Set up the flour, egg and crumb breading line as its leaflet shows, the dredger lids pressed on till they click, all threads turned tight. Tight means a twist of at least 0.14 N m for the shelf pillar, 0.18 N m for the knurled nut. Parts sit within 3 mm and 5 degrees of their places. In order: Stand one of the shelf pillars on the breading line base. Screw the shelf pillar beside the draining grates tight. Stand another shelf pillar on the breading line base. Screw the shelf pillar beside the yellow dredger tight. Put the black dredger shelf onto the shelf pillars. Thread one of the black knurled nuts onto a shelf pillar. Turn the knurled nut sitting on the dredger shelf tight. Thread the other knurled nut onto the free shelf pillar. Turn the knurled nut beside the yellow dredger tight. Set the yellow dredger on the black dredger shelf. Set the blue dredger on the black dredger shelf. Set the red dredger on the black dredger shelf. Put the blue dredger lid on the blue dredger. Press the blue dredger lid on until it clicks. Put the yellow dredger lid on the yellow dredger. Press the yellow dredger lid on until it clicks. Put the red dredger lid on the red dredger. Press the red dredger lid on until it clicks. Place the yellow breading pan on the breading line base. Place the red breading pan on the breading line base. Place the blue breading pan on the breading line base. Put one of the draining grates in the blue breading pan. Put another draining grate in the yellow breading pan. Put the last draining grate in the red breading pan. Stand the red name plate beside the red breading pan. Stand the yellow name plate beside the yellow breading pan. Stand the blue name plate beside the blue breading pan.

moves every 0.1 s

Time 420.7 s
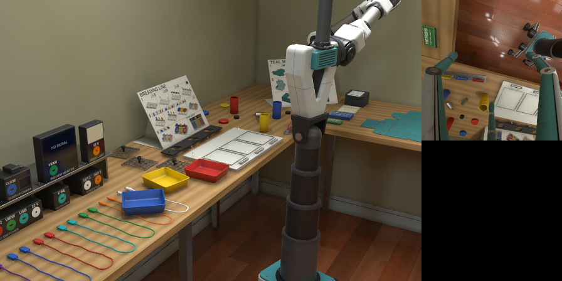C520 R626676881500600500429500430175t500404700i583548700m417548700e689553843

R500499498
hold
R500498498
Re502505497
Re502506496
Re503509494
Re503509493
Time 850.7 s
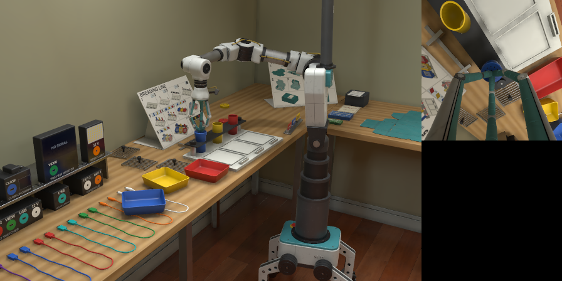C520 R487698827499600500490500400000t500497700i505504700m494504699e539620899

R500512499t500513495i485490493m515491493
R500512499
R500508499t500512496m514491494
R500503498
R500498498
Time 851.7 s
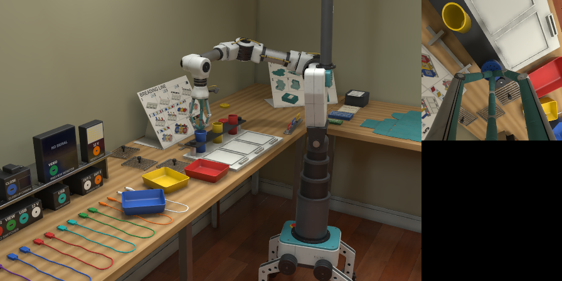C520 R487697826500600500491500400000t500497699i504504699m495503699e539619899

hold
R501484501
R502472507
R506471526t500505498i494496498m505496498
R510481548t500504498i495496498m505497498
R513495567t500493500i504502500m496502500
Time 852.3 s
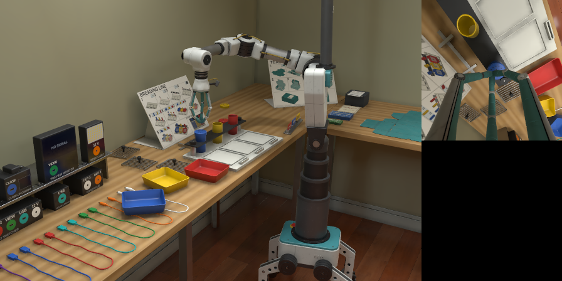C520 R489689833500600500491500400000t500496699i505504700m494504699e542615906

R514504577t500475501i521511501m480512501
R516510580t500463500i531518500m469518500
R516513580t500469500i527515500m473515500
R516513580t500485499
R515513579m496502500e535507559
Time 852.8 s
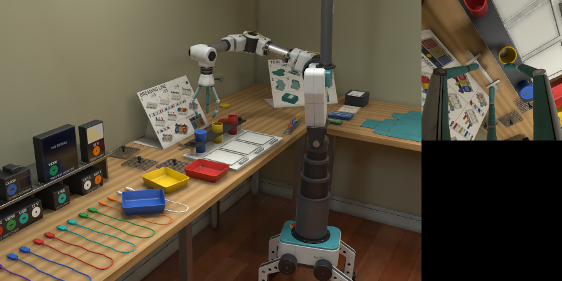C520 R494692863499600500491500400070t500458700i535521700m464521700e552616935

R515513579
R515512579
R515512579
R516512580
R516513580
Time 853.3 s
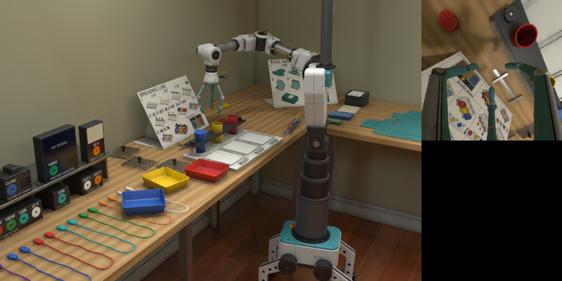C520 R500698901500600500491500400074t500457699i537522700m463522700e569620958

R516512580
R515512579e543511532
R515512579e542510528
R515512579e540509525
R515513580
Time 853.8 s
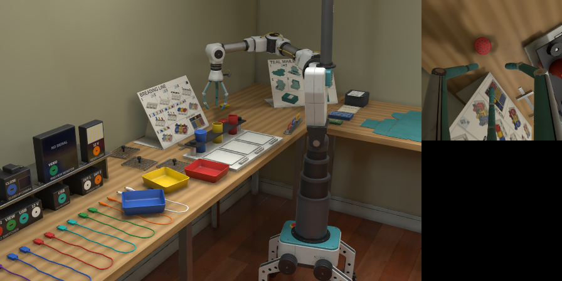C520 R506704935500600500491500400074t500457699i537522700m463522700e587625972

R515512580
R515512580
R516512579
R516512579
R515512580e517508507
